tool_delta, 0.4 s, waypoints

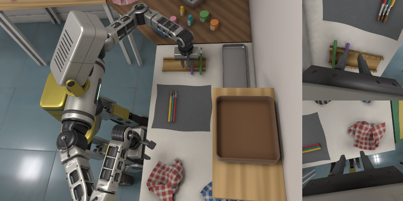R -201 1061 324, 26 97 -2, -11 0 -99, 45. L -16 1149 787, 0 100 0, -99 0 11, 32. Base. Camera 1222, -15 88 46, 98 17 0

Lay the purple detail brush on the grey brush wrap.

R500500500 L453481523500500500500
